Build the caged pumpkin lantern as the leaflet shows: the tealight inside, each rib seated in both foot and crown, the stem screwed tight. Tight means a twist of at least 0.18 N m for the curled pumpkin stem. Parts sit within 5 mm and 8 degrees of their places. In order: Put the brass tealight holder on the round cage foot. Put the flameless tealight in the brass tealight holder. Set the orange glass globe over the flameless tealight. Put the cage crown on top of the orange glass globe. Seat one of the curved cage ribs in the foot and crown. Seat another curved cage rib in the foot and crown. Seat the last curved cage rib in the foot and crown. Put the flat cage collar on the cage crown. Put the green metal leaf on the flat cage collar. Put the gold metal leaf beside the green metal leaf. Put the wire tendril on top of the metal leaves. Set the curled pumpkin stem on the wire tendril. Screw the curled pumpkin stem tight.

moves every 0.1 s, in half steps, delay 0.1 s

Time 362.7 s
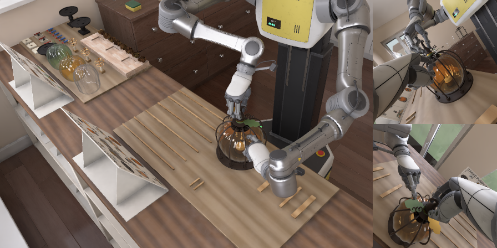C543 R528722499500600500438500421020t515531634i526568635m506565635r489546560e473658573 L535750471478581555531559425000t527415602i531382631m505456571r489459563e612704479

R500496500500504500500t500501499i500502500m500502500 Li499514505
R500484500t500498499i500505500m500505500
R498460501500500500500t499494500i500508500m500509500r500498505e501470502
R500446503500486500500i500506500r500497507 Li499514504
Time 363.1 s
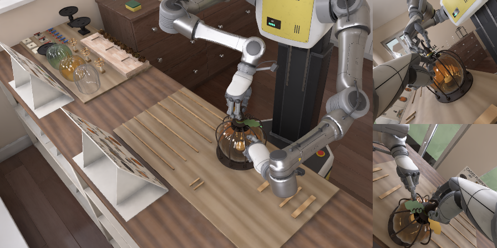C543 R528721498500600500436500423023t515530633i526571635m506568635r489546560e473658572 L536750470478581555531559425000t527415602i531381631m505456571r489459563e612704479

R500448503500464500500t499497501m501506501r500498508 Li499513504
R500460503500440500500r500499506
R498480501500416500500r500500504e454492560 Li499514504
R498496501499400498500e455496564
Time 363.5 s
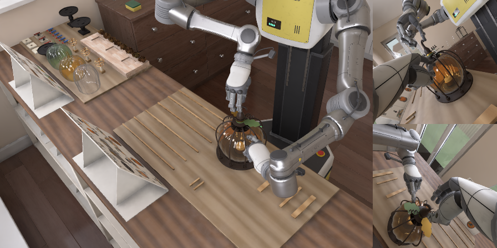C543 R528711498499600500457500409036t514524634i526576635m507576635r489543569e469651578 L536750471478581555531559425000t527415602i531381631m505456571r489459563e613704479

R498500504500394497500
R498500504500396497500r500500501
R498498501499406496500
R499498498500414497500
